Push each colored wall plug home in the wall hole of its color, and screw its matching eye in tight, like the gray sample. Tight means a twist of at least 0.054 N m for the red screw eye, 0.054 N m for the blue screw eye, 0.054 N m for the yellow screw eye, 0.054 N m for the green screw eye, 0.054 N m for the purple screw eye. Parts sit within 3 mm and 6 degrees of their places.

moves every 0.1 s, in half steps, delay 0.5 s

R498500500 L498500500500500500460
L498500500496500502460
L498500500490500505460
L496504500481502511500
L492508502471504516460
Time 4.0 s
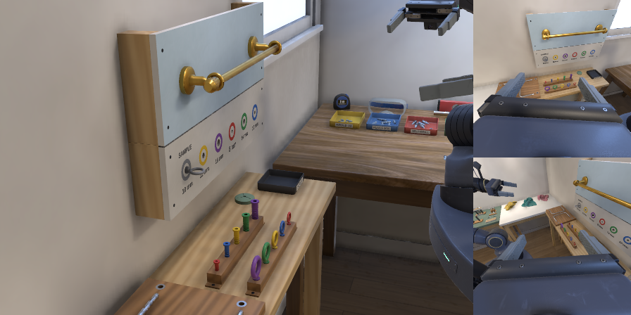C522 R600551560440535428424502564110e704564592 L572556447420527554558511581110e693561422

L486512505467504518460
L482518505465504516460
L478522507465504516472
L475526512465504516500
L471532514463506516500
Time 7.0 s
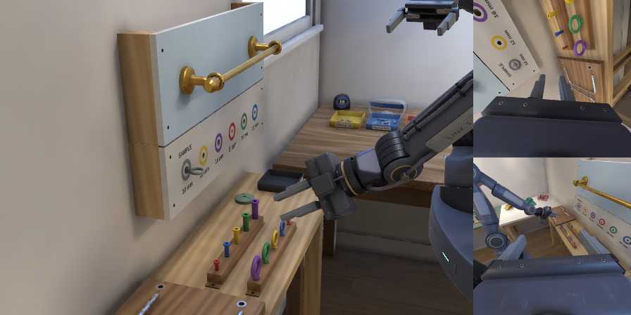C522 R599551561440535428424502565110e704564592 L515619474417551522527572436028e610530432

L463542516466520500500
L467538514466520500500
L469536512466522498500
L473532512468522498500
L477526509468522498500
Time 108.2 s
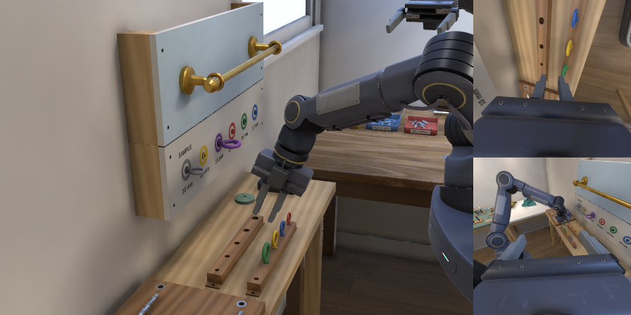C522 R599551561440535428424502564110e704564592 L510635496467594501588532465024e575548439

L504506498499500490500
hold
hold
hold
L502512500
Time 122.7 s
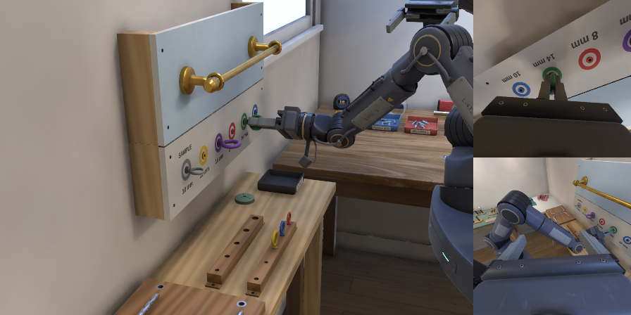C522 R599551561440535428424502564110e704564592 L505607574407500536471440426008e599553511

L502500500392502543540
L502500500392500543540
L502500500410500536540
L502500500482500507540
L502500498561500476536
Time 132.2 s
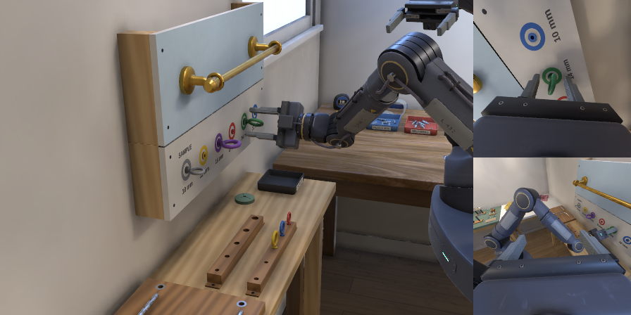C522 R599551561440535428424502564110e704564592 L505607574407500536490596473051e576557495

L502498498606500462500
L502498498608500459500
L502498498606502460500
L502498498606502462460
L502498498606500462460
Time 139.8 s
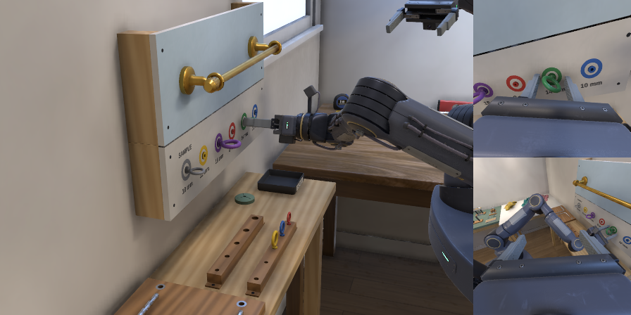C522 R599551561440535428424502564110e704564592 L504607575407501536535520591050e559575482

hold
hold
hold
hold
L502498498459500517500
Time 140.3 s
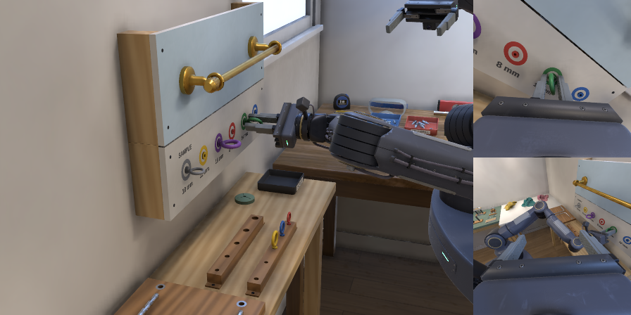C522 R599551561440535428424502564110e704564592 L504607575407500536531450581015e553587478

L502498498418500533500
L502498498400500538500
L502498498400500538500
L502498498402500538500
L502498498400500540500
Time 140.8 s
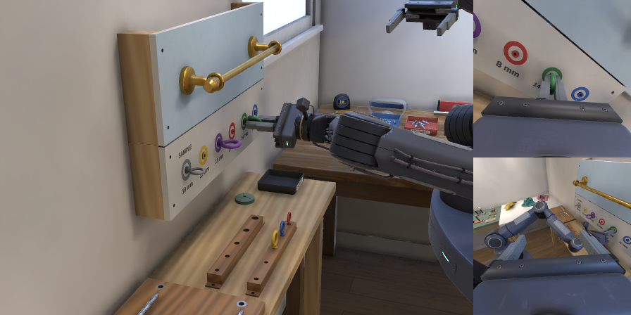C522 R599551561440535428424502564110e704564592 L504607575407500536532452582008e553587478

L502498500400500538500
L502498500402500538500
L502498500400502538500
L502498500404500536500
L502498500422500531500
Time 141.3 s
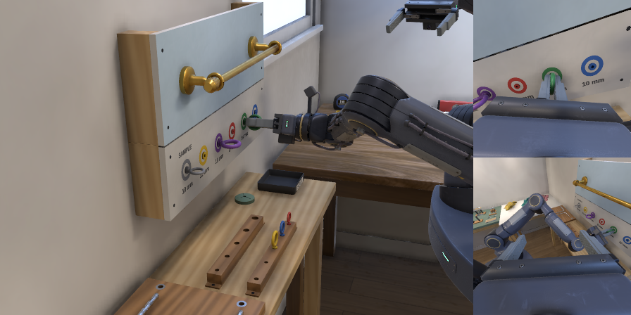C522 R599551561440535428424502564110e704564592 L504607574407500536532546583008e560572483

L502498500447502521500
L504498500471500512500
hold
hold
L504498500496502502516
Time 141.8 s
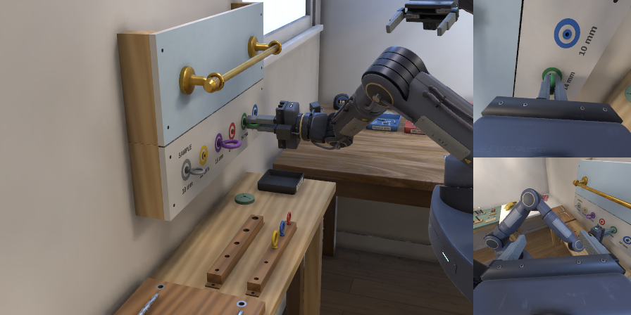C522 R599551561440535428424502564110e704564592 L504607574406500535505599513008e570562491

hold
hold
hold
hold
hold
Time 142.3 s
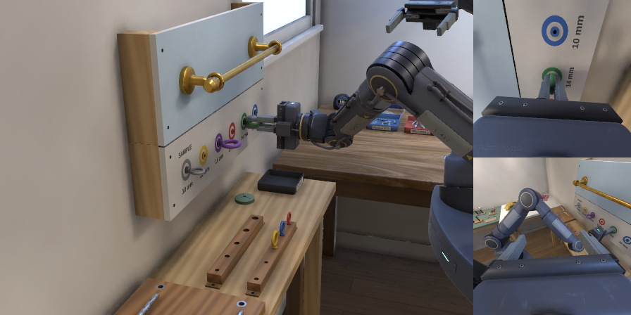C522 R599551561440535428424502564110e704564592 L504607574407500536499600496008e573560492

hold
L517498491
L537500484500498498500
L551502475495498486500
L552508469490500475500
L544512461490500469500
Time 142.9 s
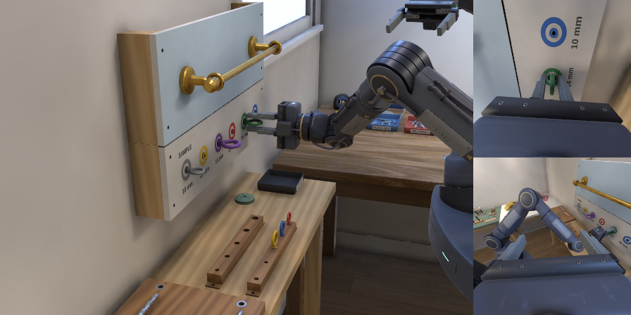C522 R599551561440535428424502564110e704564592 L504607575407500536498600495024e573560493

L535518454488498465500
L529520448488498465500
L522524441488500465500
L514526435488498465500
L510528429486498463500
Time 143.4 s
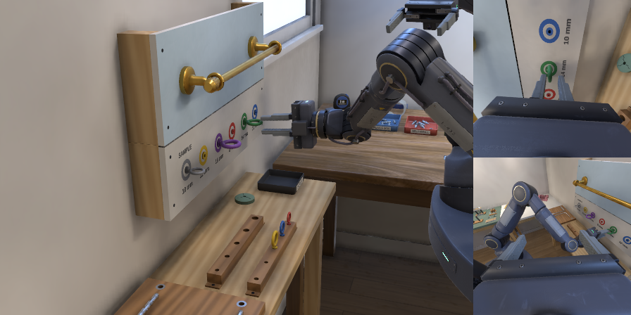C522 R599551561440535428424502564110e704564592 L514608569407513536510599490024e576554488

L506532428488498463500
L501534424488500463500
L497534424488500465500
L495534422488498465500
L493536422488498465500
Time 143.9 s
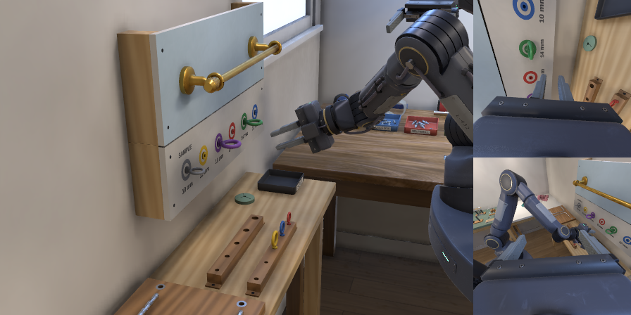C522 R599551561440535428424502564110e704564592 L520615554416545531541589480024e579544474

L491536424486498465500
L492538426486500463500
L492540430488500463500
L492538436488500465500
L493536444488500465500
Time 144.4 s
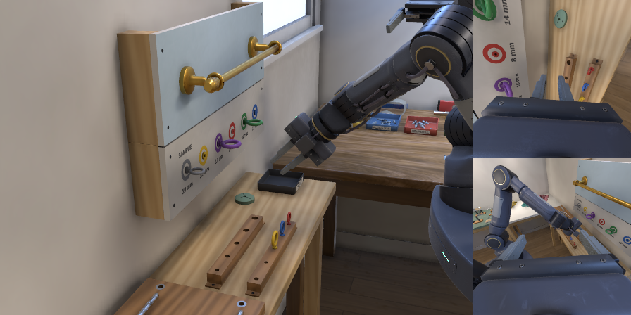C522 R599551561440535428424502564110e704564592 L520624535436573523567568472024e581541459

L493536448486498465500
L495538454486498465500
L500536464488500465500
L502532474488500467500
L503524484490500473500
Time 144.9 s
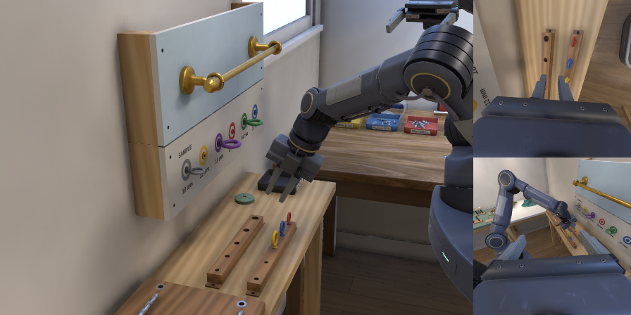C522 R599551561440535428424502564110e704564592 L517634517463592513585539466024e575547448

L506514492493500482500
L506506496498500492500
hold
L500498500500498500500
L500498500
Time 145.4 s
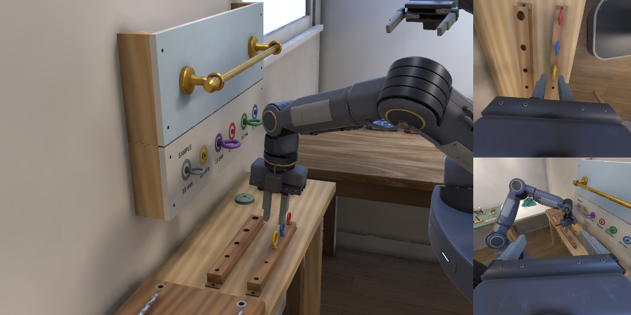C522 R599551561440535428424502564110e704564592 L516643507494600502593506464024e565558447

L502498498500500500500
L502500498
L502510498
L500522500
L502534498
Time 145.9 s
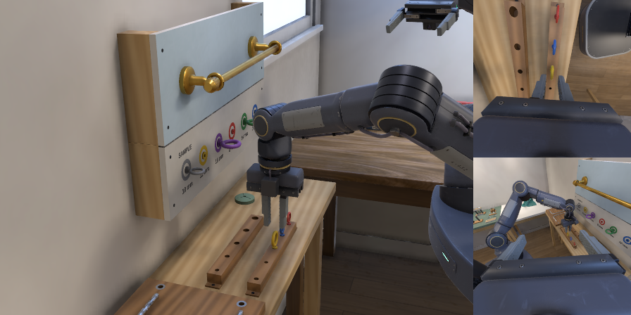C522 R599551561440535428424502564110e704564592 L516645507500600500593500464024e562561448

L502538500
L502536498
L502532500
L502520498
L500512498
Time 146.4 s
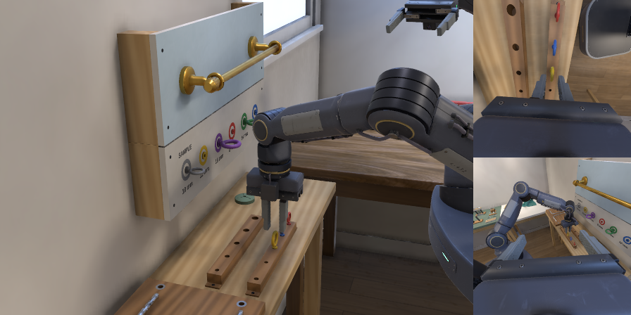C522 R599551561440535428424502564110e704564592 L516648507500600500593500464024e562562448

hold
hold
L502498500500498500476
hold
hold
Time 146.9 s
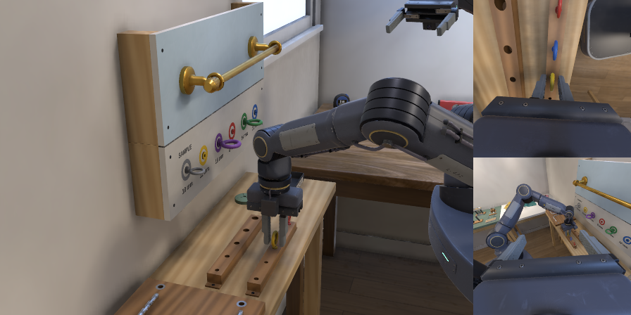C522 R599551561440535428424502564110e704564592 L516656507500600500593500464024e559566449

hold
hold
hold
hold
hold
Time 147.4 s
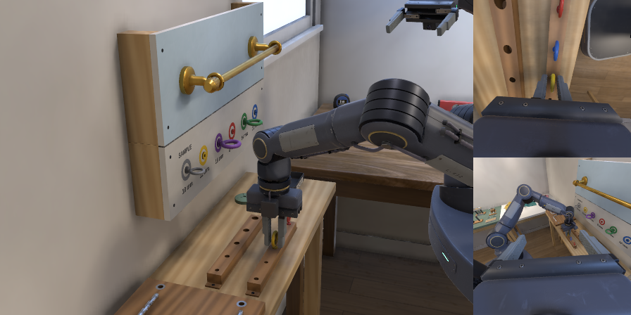C522 R599551561440535428424502564110e704564592 L516657507500600500594500465013e559566449

L502478498
L502456498500500504500
L498446498499500516500
L494448498496500528500
L488450499496498536500
L486454499496498538500
L484454499498496540500
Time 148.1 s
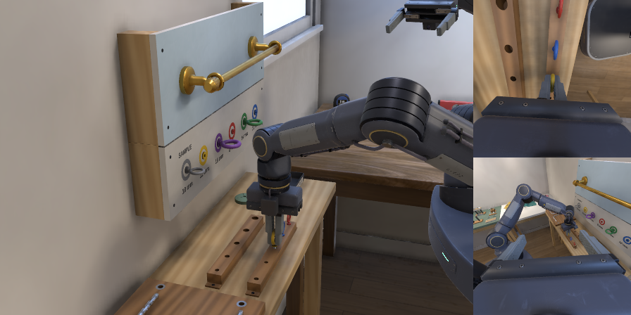C522 R599551561440535428424502564110e704564592 L516654507500600500594500465006e559566449

L482450497498496540500
L482452497500496540500
L480452499502494540500
L478452501506494538500
L476452501508496538500
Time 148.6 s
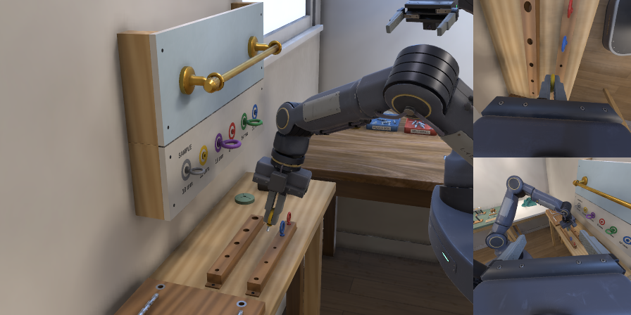C522 R599551561440535428424502564110e704564592 L513641507472596497590525465006e568554449

L474454502510498539500
L474456502512498539500
L472458504514500537500
L470458504516502537500
L472462506518506535500
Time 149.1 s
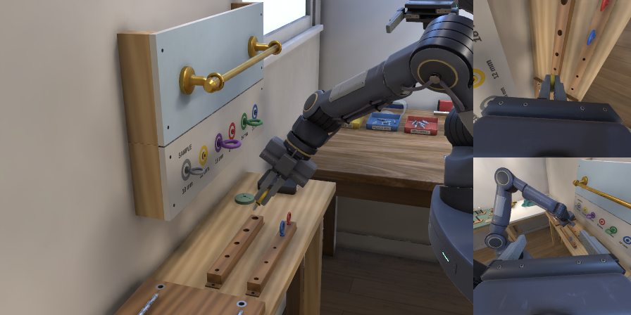C522 R599551561440535428424502564110e704564592 L507628507437578498575560471006e579542451

L472464506518508535500
L472466508520510535500
L475470510520512535500
L475474510518514533500
L475476512516516533500
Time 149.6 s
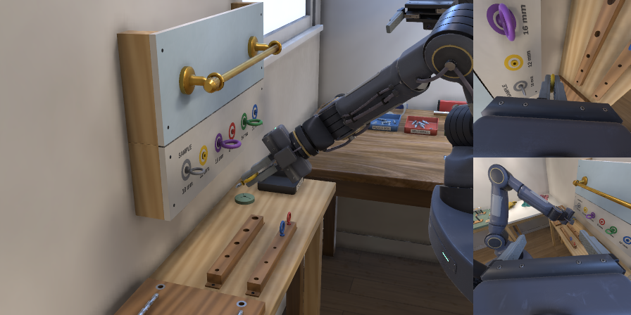C522 R599551561440535428424502564110e704564592 L499617508415552507550584480006e583540450

L475478512516518535500
L479480511516518533500
L483486509512516525500
L488490507507510518500
L496496504505506510500
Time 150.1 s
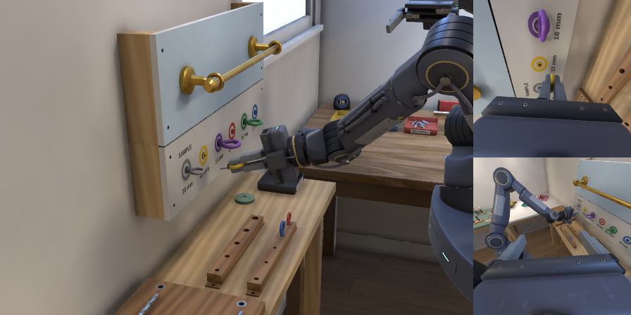C522 R599551561440535428424502564110e704564592 L492610511405522524521597492006e577545445

hold
L502498498
hold
L500498498
L496498500
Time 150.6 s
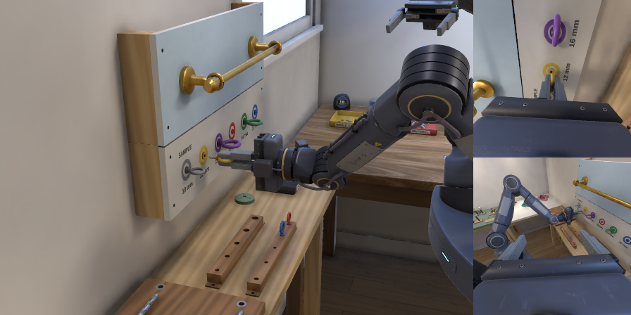C522 R599551561440535428424502564110e704564592 L488607513406501535501600500006e570553442

L492498502
L490498505
L488498505498500502500
L486498505
L486498505
L492500502
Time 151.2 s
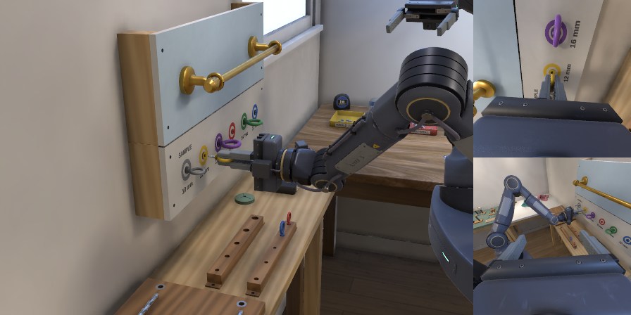C522 R599551561440535428424502564110e704564592 L487607513407500536500600500006e569554441

hold
hold
hold
L498498498457500517500
L500498498414500533500
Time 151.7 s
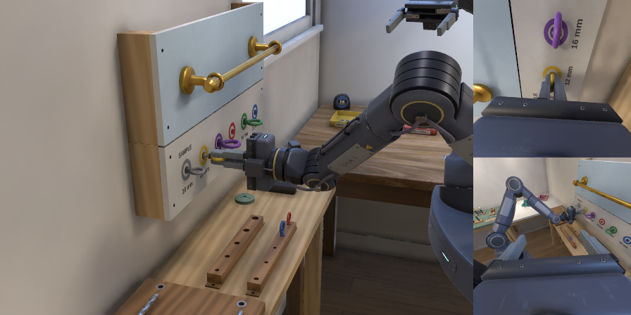C522 R599551561440535428424502564110e704564592 L484607515407500536500600499006e568555443

L500498500394498540500
L500498500392498543500
L500498500392500543500
L500498500394500540500
L500498500394500540500
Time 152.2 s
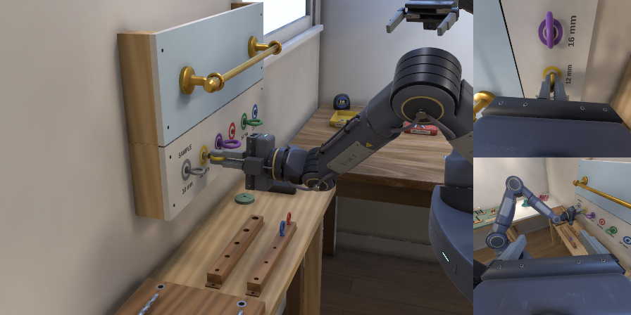C522 R599551561440535428424502564110e704564592 L483607515407500536489595470006e569552447

L500498500392500543500
L500498500394500542500
L500498500394500540500
L500498500394500540500
L500498500392500543500
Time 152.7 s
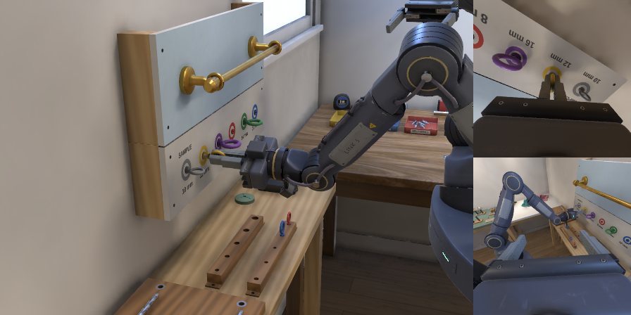C522 R599551561440535428424502564110e704564592 L483607515407500536465519408006e575546461

L500498500394500540500
L500498500392500541500
L500498500390500543500e531514584
L500500500392502543500
L500500500392500541500
